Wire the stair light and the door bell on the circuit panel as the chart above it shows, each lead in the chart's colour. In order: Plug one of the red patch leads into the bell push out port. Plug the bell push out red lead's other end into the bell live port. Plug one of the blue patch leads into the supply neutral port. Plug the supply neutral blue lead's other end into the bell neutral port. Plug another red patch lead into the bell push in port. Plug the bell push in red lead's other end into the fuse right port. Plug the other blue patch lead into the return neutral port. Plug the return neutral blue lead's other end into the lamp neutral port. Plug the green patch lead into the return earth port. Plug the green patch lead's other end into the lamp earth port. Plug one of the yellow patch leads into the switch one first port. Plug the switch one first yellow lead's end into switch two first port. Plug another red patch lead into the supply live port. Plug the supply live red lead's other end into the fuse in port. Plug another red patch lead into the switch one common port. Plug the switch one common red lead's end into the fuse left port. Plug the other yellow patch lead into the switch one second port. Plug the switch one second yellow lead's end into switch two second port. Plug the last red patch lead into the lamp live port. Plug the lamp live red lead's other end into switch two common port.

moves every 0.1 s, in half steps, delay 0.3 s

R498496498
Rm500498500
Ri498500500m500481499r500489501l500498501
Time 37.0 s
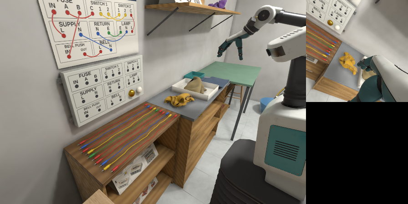C528 R607540464500600500429500570096t515488623i521606624m504606625r487607622l472604602e692511412

R500498496i496500500m500456485r500458494l502476507
Ri495500500m502445462r502437467l506446496
Rm502458456r503449447l507439468
Ri498500500m502482468r502476456l505461455
Rr501496479l501489465
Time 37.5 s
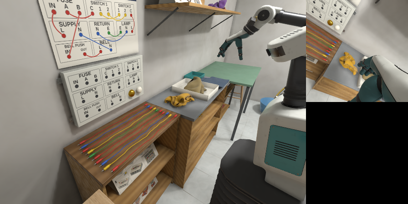C528 R607540464500600500429500570086t515488623i518605624m504573618r487578620l473590608e692511412

Rm500499494l500501483
Rt500501500i500499500m500500496r500501495
R504506498500504504500t500511501i500489501l501500497
R512520497499508508500t500514501i500488501
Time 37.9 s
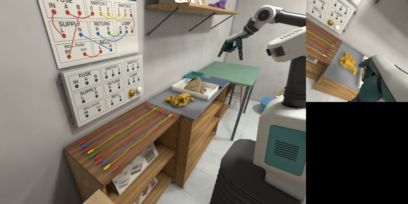C528 R607540464500600500429500570072t515488623i516605624m506544578r490539570l478539564e692511412

R512530503499510508500t500514499i499485495
R500532514500510500500t500511493i500486488
R492522515500508496500t500513485i500486483
R491510507t500511485i501490488
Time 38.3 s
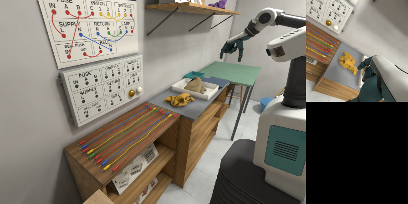C528 R608543464495600499432497573051t515501624i515591624m506544575r490540566l479539560e697515414

R496500500500502498500t501511489i501490494
Rt502513495i502490499
Rt501508498i500499499
Rt501507498i501497498m500500498r500500499l500500498
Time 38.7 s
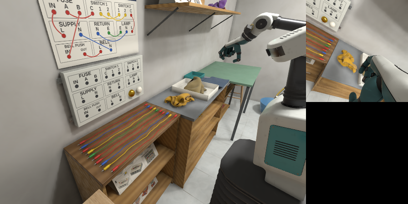C528 R607547467497600499435499576028t516516608i516575608m506544575r490540566l479539560e695514416

Rt500500499i500495500m500499500r500499500l500500499
R498494496t500504500i500496501r500499500
Rt500500501i500496501m500500501r500500501l500500501
R498494496t500502500
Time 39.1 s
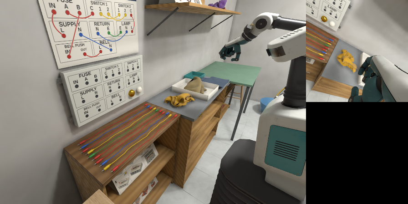C528 R608547467498600499435499576017t517526606i517570607m506544574r490540566l479539559e695514416

R498496496t500502500
Rt500505498i501494497m500500499r500500499l500500499
Rt500502500i500499500m501500500l501500500
R498496496t501503499i501495499m500500499l500500499
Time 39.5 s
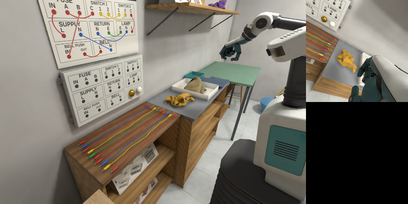C528 R608546467498600499435499576012t517527606i517566608m506543574r490540566l479539560e695514415

R500488496t500499501i499502501m500500501l500500501e504496502
R503472494e506482501
R503458494502500500500r500500501e508464499
R501448494e506452497
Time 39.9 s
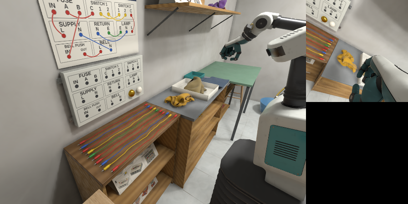C528 R608546466498600499435499576007t518531606i518562607m506543574r490540566l478539559e695513415

R500442496e502446496
R498444496e502448498
R498450498e504452500
R498454500e504454502
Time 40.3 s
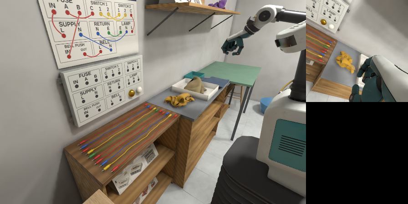C528 R608537466497600500435498576009t517530606i518564607m506543575r490540566l478539560e695507413

R498456500e504454502
R496458498e504454502
R496456498e504454502
R496456498e504454502
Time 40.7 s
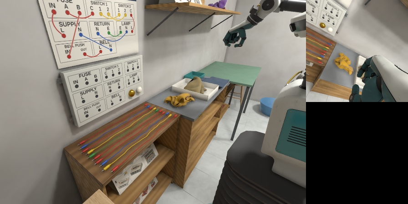C528 R608528466497600500435498576009t517530606i518564607m506543575r490540566l478539560e695496412

R496454500e502454502
R496456500e502456504
R496462502e503458506
R496476502e507466511
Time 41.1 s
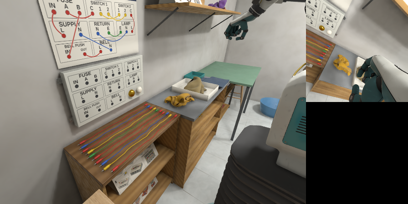C528 R608519466497600500435498576009t517530606i518564607m506543575r490540566l478539560e694485411

hold
hold
hold
hold
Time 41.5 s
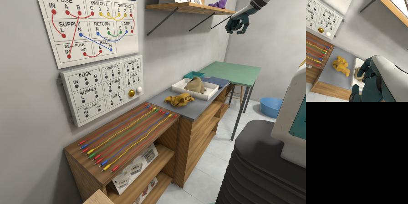C528 R608513466497600500435498576009t517530606i518564607m506543575r490540566l478539560e695475412

R498494498500500500500
hold
B501500503
B504502511
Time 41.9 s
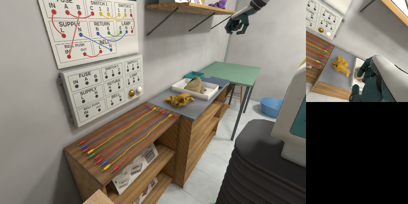C528 R608513467497600500435498576009t517530606i518564607m506543575r490540566l478539560e695475412

B508503522
B513505533
R490498501 B517507543
B520508552
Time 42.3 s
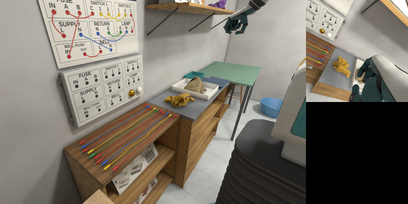C528 R603513466497600500432498574009t517530606i518564607m506543575r490540566l478539560e691475415

B522509560
B525511567
B527512573
B527512575
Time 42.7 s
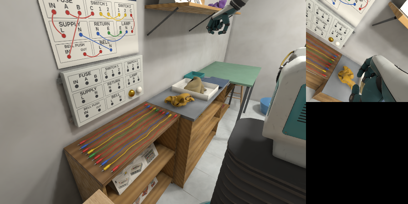C528 R575513465497600499422499562009t517530606i518564607m506543575r490540566l478539560e671475427

B528513578
B529513578
B529513576
B528512574
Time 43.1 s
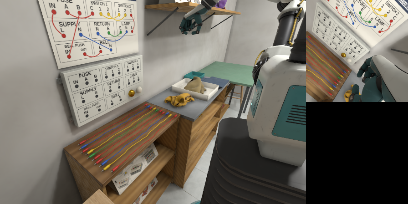C528 R543513456498600499411499546009t517530606i518564607m506543575r490540566l478539560e648475437

B525511568
R504496498500500500500 B523510563
B521509556
B517508547
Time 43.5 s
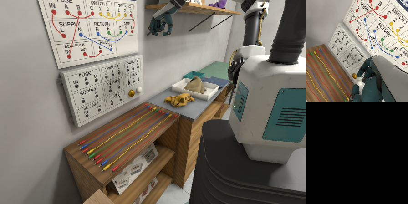C528 R506513439498600498403499524009t517530606i518564607m506543575r490540566l478539560e613475444

B514506537
B510504527
B506502516
hold
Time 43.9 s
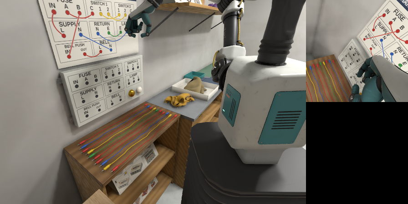C528 R483513420499600498400499507009t517530606i518564607m506543575r490540566l478539560e583475444

hold
hold
hold
hold
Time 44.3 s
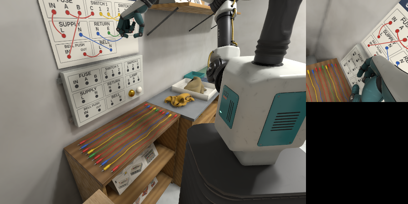C528 R480513417499600498400499504009t517530606i518564607m506543575r490540566l478539560e579475444

hold
hold
hold
hold
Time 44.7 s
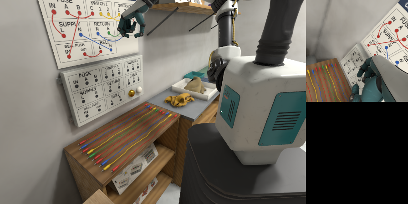C528 R480513417499600498400499504009t517530606i518564607m506543575r490540566l478539560e579475444

hold
R498498496500502500500
R497500494498504500500
R493500493496504502500
R491500493492506501500
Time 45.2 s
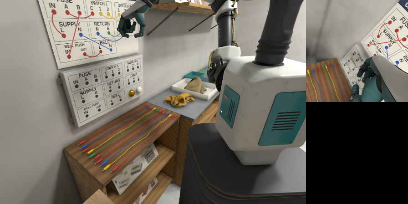C528 R480513417499600498400499504009t517530606i518564607m506543575r490540566l478539560e579475444

R489502493492508501500
R487504492490512501500
R485504490488514503500
R481506488486514502500
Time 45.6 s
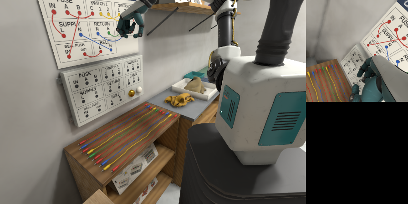C528 R479514416498600494400499508009t517530606i518564607m506543575r490540566l478539560e578475444

R480506485484516502500
R478506485481518504500
R478508485479520504500
R476510485477522503500
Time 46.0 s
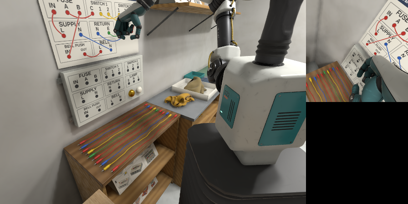C528 R476515415496599487401498516009t517530606i518564607m506543575r490540566l478539560e577475444

R472510485475524503500
R470510484475524503500
R470510484471526503500
R468510484470528502500
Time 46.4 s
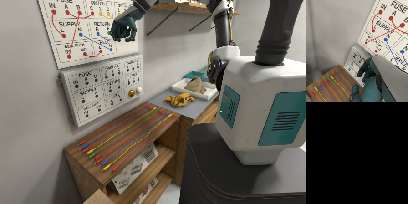C528 R471517412491596473405500530009t517530606i518564607m506543575r490540566l478539560e574475444

R468512484468530502500
R466512484466530502500
R466514484464532502500
R465514486462534501500
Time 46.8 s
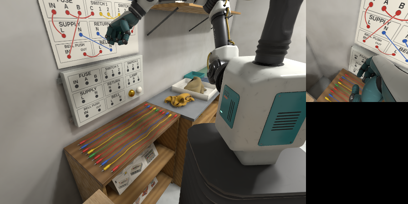C528 R464519409483589457411506546009t517530606i518564607m506543575r490540566l478539560e570475444

R465514486460534501500
R465514486460534501500
R465516488458536501500
R465518490454536499500
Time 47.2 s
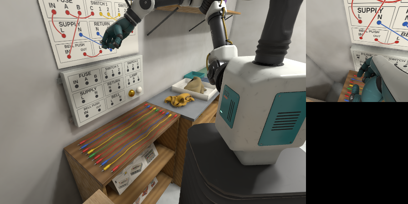C528 R456522405469574440426521563009t517530606i518564607m506543575r490540566l478539560e564476445

R465518490452536498500
R467518492450538498500
R468520494450538498500
R470522496448538498500
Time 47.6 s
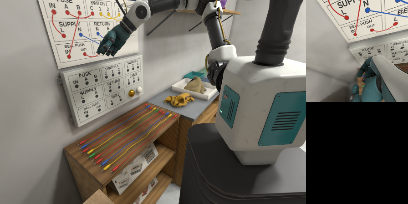C528 R449525403455556430440539570009t517530606i518564607m506543575r490540566l478539560e559477445

R470524496446538496500
R472524499444538495500
R476526501444538493500
R478528501442538493500
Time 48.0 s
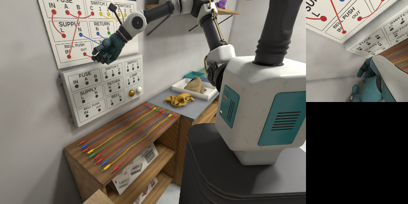C528 R440529402435528430461567563009t517530606i518564607m506543575r490540566l478539560e552479445

R480530502442536493500
R481534504440538493500
R485534504440536493500
R487536505439536491500
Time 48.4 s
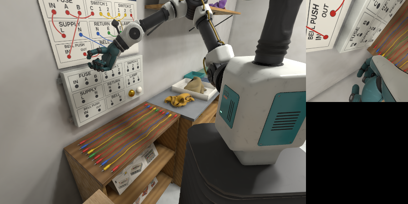C528 R434534403418505443479590539009t517530606i518564607m506543575r490540566l478539560e546481446

R491538505439536491500
R493540505439534491500
R496542504437534490500
R498544504437534488500
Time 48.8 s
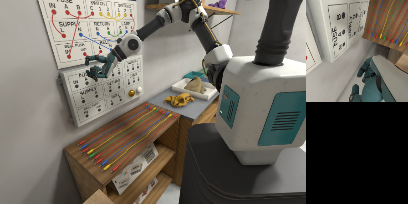C528 R430542406406491467490599502009t517530606i518564607m506543575r490540566l478539560e540484446

R502544504439532489500
R504542502439530489500
R504544500439530489500
R506544499439528489500
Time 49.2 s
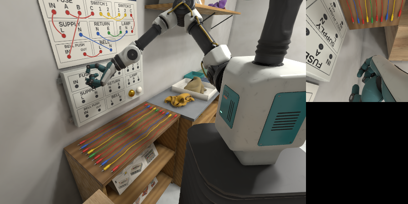C528 R428550408401489492492594466009t517530606i518564607m506543575r490540566l478539560e536487447

R508544497439528489500
R510542497439528489500
R510542497441526491500
R511540495441524491500
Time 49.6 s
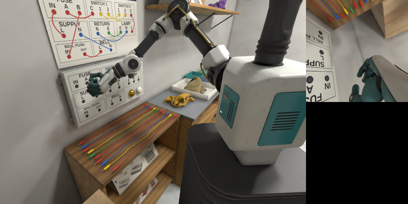C528 R429561409402500518487569429009t517530606i518564607m506543575r490540566l478539560e530492447

R513538493443524491500
R513536491445522489500
R513536491447520490500
R513532491447520492500
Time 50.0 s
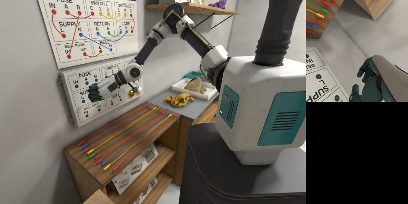C528 R430569410406515531477540411009t517530606i518564607m506543575r490540566l478539560e527495448

R513532491449520492500
R513528489451518492500
R513526489453516492500
R515524490454514495500
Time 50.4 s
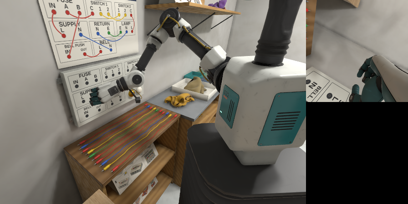C528 R432578409413535535465506407009t517530606i518564607m506543575r490540566l478539560e524499448

R513520491458514495500
R513520491460514495500
R513516491460514495500
R513516491462512496500
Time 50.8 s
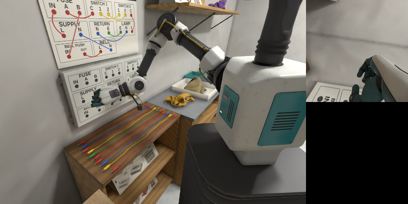C528 R435585407419550530454477414009t517530606i518564607m506543575r490540566l478539560e521503448

R511512493466510496500
R511512493470508496500
R511510493472508497500
R511508493474508497500
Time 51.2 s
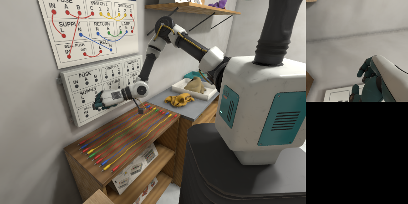C528 R437589405423560522445457428009t517530606i518564607m506543575r490540566l478539560e519507449

R509504495478506497500
R509504495480506498500
R507504495482504498500
R507504495486504498500
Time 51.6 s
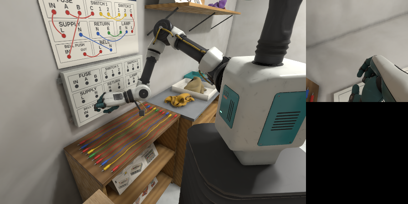C528 R439592404426566514440445442009t517530606i518564607m506543575r490540566l478539560e517509449

R504500496490504499500
R504500496492502499500
hold
R504498498498500500500
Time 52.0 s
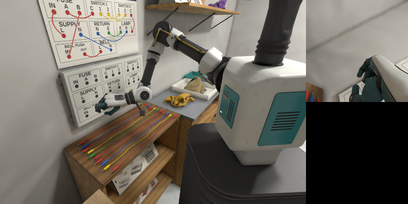C528 R440594403427568507437439452009t517530606i518564607m506543575r490540566l478539560e516511449

hold
hold
hold
R500496498
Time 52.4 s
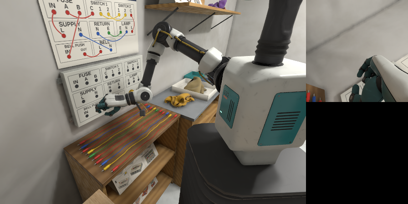C528 R441594403428569506437437454009t517530606i518564607m506543575r490540566l478539560e516511449

R500496502500504500500
R501496512500506500500
R499496524500510498500
R498494536498514496500
R499496546499518494500
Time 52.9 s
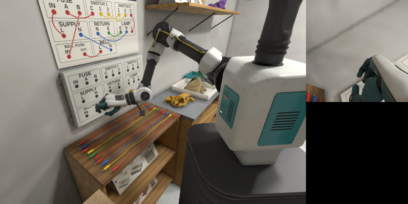C528 R441594404428569506436437455009t517530606i518564607m506543575r490540566l478539560e516511449

R502496553499522492500
R503498559497524490500
R507500563493524489500
R512504566491526487500
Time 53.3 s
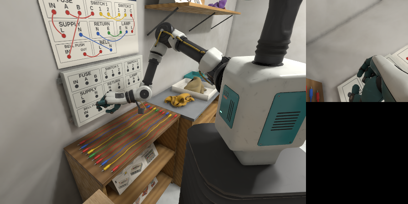C528 R440594411431571512431439462009t517530606i518564607m506543575r490540566l478539560e521512454

R516506566489526487500
R520508565488524486500
R523510561488524486500
R526514555485522488500
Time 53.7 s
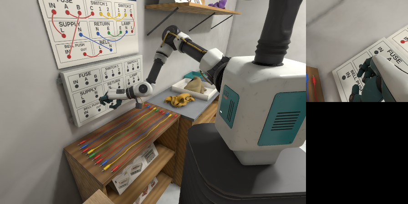C528 R441595424439577520421444477009t517530606i518564607m506543575r490540566l478539560e530516462

R528516550483520490500
R529516544483518492500
R528518536481516494500
R527520529481514494500
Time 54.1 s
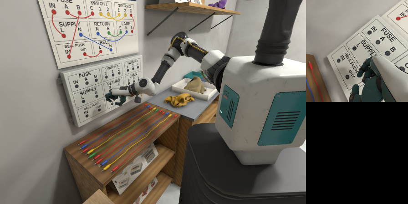C528 R446598437451584521413450496009t517530606i518564607m506543575r490540566l478539560e543525471

R526524521480512496500
R525526513480510496500
R524526505480508498500
R521526496478504497500
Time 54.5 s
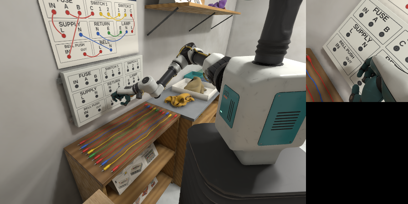C528 R452603445457589514411456512009t517530606i518564607m506543575r490540566l478539560e557540476

R516526488478502499500
R512524481478502499500e537580478
R509522477480502502500e531576474
R505520472480500502500e528578469
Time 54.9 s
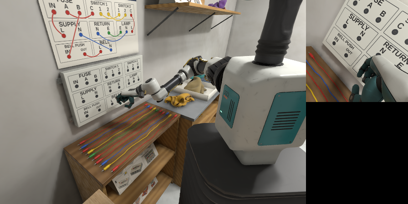C528 R457609447460592503411460524009t517530606i518564607m506543575r490540566l478539560e569559475

R504518468482498502500e522570468
R502514468484498502500
R500510468485498504500
R499508472485498504500
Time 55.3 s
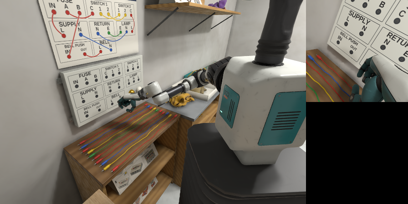C528 R459614442460591490412464530009t517530606i518564607m506543575r490540566l478539560e575575470

R499504474488498503500
R499504478492498501500
R498502482494498501500
R497500488496498502500
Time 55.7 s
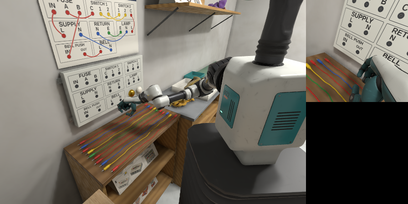C528 R459617436458588479412465532009t517530606i518564607m506543575r490540566l478539560e578587463

hold
hold
hold
hold
